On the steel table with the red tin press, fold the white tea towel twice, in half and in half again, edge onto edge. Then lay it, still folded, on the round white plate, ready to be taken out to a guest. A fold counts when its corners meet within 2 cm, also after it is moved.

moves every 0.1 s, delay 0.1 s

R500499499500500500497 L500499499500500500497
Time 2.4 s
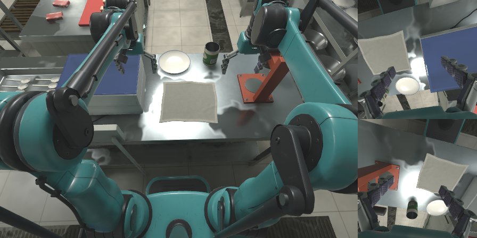C562 R564630371500600500400500498116e550549264 L463636377500600500400500498116e460551271

R499502497500503500500 L503501497500497500500
R497508496500508500486 L507505495500493500485
R494518492500517500500 L516512490500484500500
R490529488500527500485 L525520485500475500486
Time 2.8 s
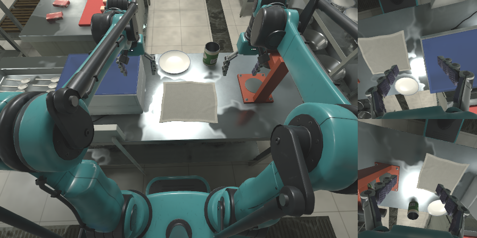C562 R564631370500600500400500502101e550549264 L464637377500600500400500494101e460551270

R487539484500537500500 L533526480500466500500
R485546482500543500486 L539531477500460500486
R484549480500546500500 L540534476500457500500
R483551480500547500486 L538536475500456500486
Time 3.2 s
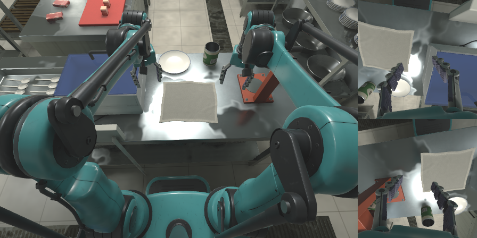C562 R560643366500600500408500538078e549549263 L474645371500600500408500460078e461551269

R483551480500548500500 L531540475500455499500
R483551480500548500486 L523544474500455499486
R483551480500549500500 L514549474500455499500
R483551480500549501486 L508552474500455500486
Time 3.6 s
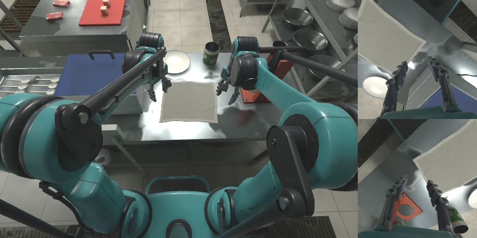C562 R554659360501600500438500578054e549549265 L483658364500600500437500423054e463551268

R483551481500547501500 L504553474500457500500
R484551481500545501497 L503553475500459500497
R486549483500538500500 L502552478500465500500
R489548486500529500500 L503550483500473499500
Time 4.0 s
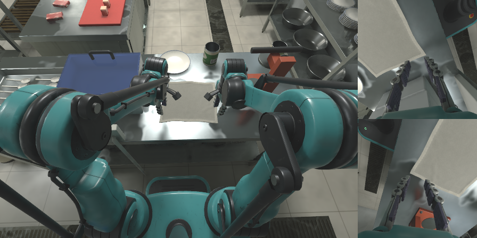C562 R549675355500600500483500598040e548550271 L485675356500600501477500403040e465552273

R492540490500518500500 L503542488499483499500
R495531493 L502532492
R497520496 L501520495
L501510497500499500500
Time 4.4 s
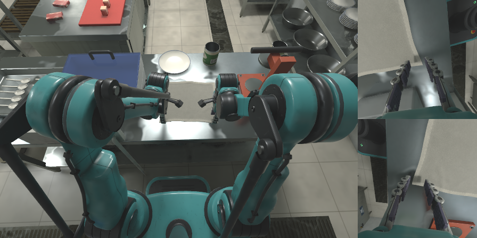C562 R547688352500600500503500600040e547554280 L486688352500600500496500400040e468555281

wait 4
R500499499
hold
R500498498 L500498499
hold
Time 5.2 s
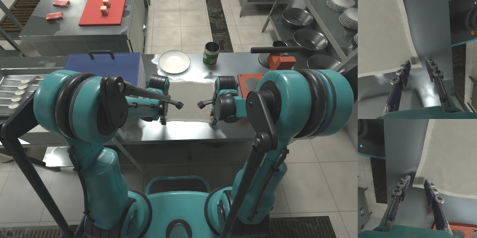C562 R547690352500600500503500600040e547555283 L486690352500600500497500400040e468556283

hold
hold
hold
R500502500 L500502499
R500506500 L500507500
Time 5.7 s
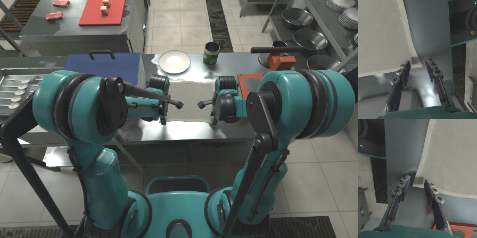C562 R547690351500600500503500600040e547555283 L486689352500600500497500400040e468556283

R500509501 L500510500
R500510501 L500511501
R500509501 L500509500
R500506499 L500506499
